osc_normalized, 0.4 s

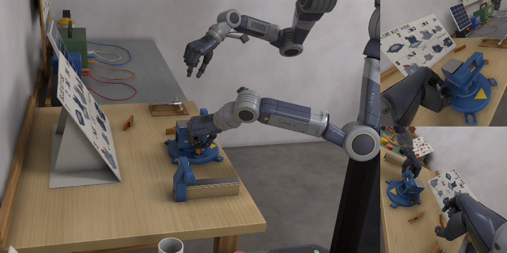R 471 -260 191, 33 8 -94, 71 63 30, 26, tips 15 18 124, 15 75 126, 6 44 74, -10 40 66, -22 39 60. L 516 15 65, 0 -35 -94, -89 43 -17, 14, tips 17 -25 124, 16 -62 125, 6 -45 63, -10 -42 56, -22 -41 51. Base. Camera 823 1211 692, -21 -88 -42, -98 21 4

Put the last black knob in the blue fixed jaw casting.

[0.002, 0.002, -0.001, 0.000, 0.000, 0.000, 0.45, 0.000, 0.000, 0.000, 0.000, 0.000, 0.000, 0.000, 0.000, 0.000, 0.000, 0.000, 0.000, 0.000, 0.000, 0.000, 0.001, 0.001, 0.011, 0.001, 0.000, -0.025, 0.75, 0.006, 0.102, 0.023, -0.014, -0.098, 0.030, 0.000, 0.000, 0.000, 0.000, 0.000, 0.000, 0.000, 0.000, 0.000, 0.000, 0.000, 0.000]
